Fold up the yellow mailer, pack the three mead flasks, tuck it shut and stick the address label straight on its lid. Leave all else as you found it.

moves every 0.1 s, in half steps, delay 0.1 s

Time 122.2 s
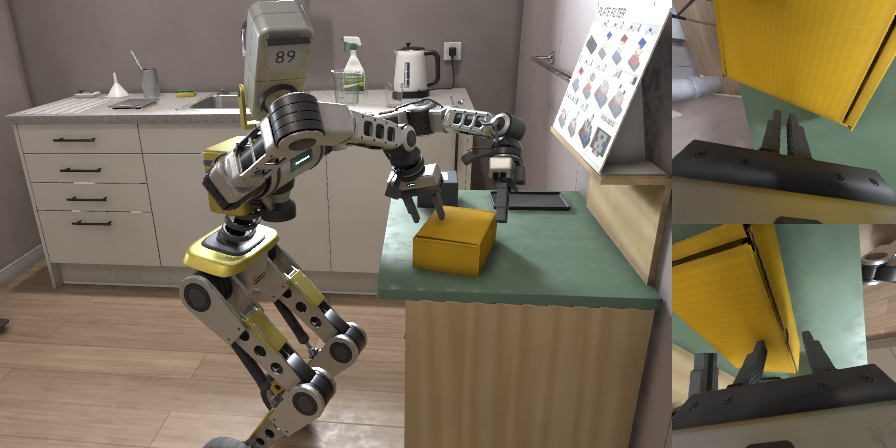C521 R549623556536591521412525541050e481551495 L588621546486584447543553573010e556580634

R499512502 L516492534498502483500
L516492534498502483505
R499496502 L515492533498502483500
R500482500 L515490533498502483503
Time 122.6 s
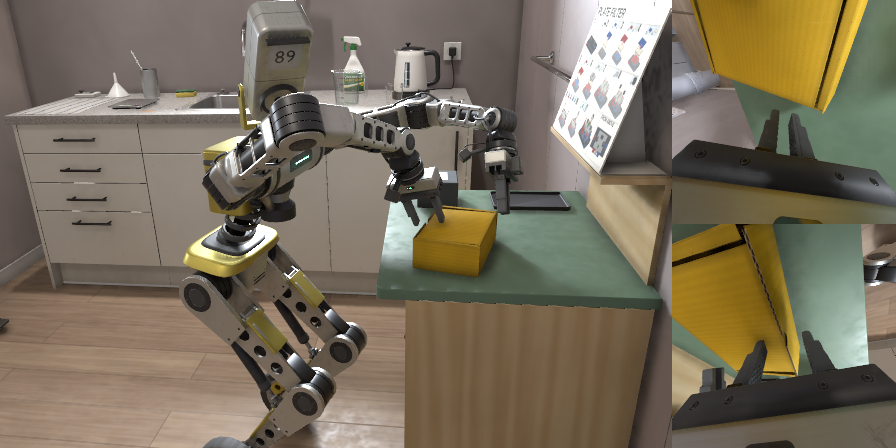C521 R549624556536591521412526541050e482551495 L591619554496584446550548571015e556577644

R502462494502506504500 L513490531500504484500
R505450488502516504495 L512490530500506484500
R509460479502530507500 L510490529500506484500
R514480470504542511500 L511488527501506483504
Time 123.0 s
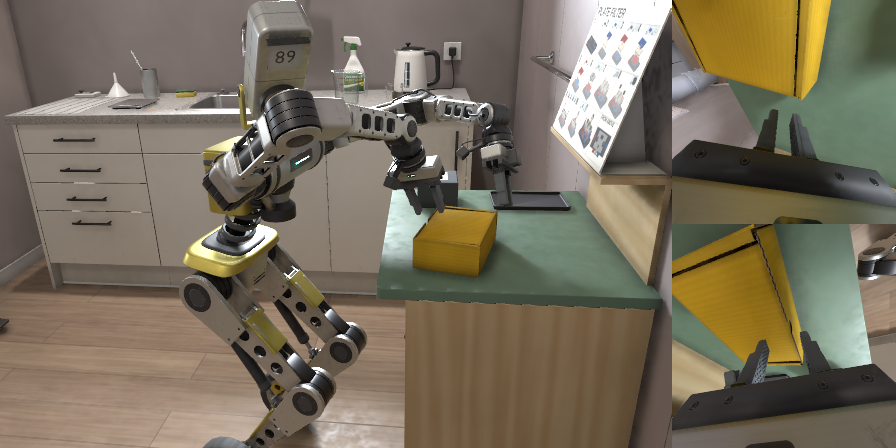C521 R550616554535592519415522548045e480550495 L594616560505583445558542569018e555576652

R516490464504548511497 L509488523501506483500
R515490463504548511494e497482516 L508488522501506486500
R514492465504548511500e499482517 L505488522503508484500
R515492466504550511496e502486517 L505488519503508484503
